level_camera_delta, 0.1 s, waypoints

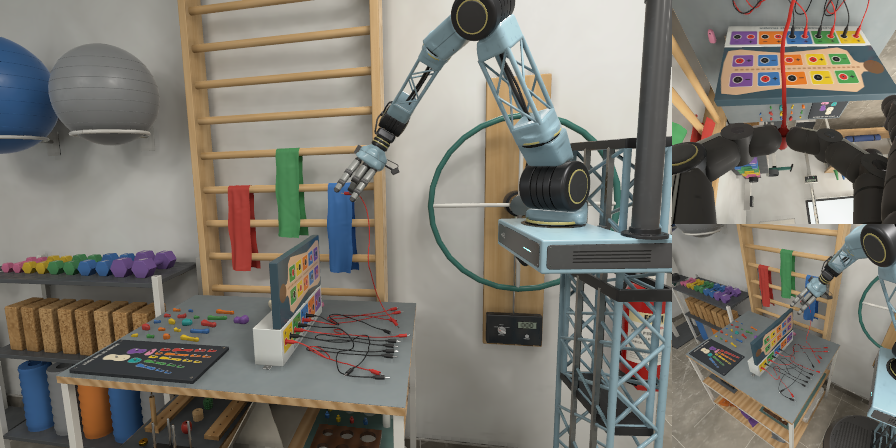R 50 108 1444, -54 84 2, -22 -11 -97, 3, tips 0 -15 159, 30 98 175, 0 12 162, -30 95 176. Camera 1394, -1 15 99, 100 4 0

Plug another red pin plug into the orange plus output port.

R449555504501500500497t500517487i500500500m500472480r500500500
